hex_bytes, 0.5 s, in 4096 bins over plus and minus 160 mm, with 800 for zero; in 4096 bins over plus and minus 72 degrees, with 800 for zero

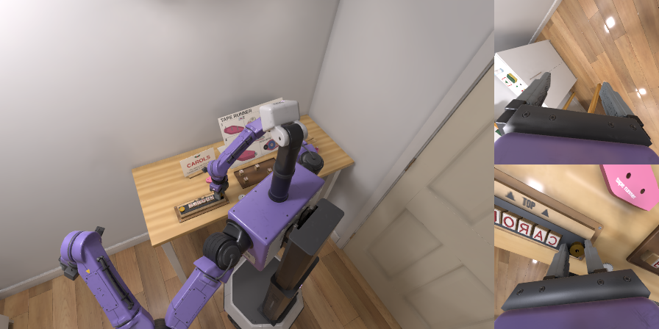R -99 1095 729, 0 100 0, 45 0 89, 31. L -494 857 260, -40 91 -5, 86 36 -36, 94. Base. Camera 1142, 3 76 65, 100 -4 0

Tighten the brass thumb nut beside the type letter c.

7FE8028028057FE84DFEA800800800800800800000800800800
